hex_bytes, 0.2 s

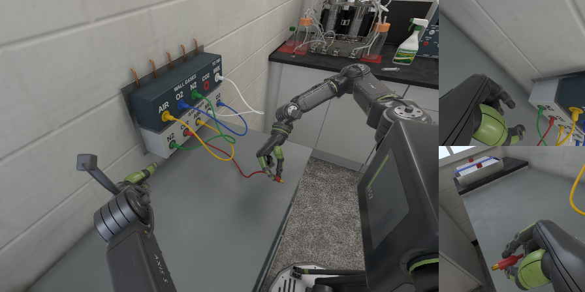R 159 565 483, 21 66 -72, -97 6 -23, 0, tips 9 36 123, 24 56 125, 7 45 63, -10 42 56, -22 42 51. L -196 409 379, 28 27 92, 80 -60 -7, 17, tips 15 -24 124, 15 -69 125, 7 -43 74, -10 -40 66, -21 -39 59. Base. Camera 694, -3 66 75, 100 4 0

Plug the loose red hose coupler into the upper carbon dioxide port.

81B7E868A7068CD959FFF800800800800800800800800800800800800800800800800800800800800800D37800800800800800800800800800800800800800800800800800800
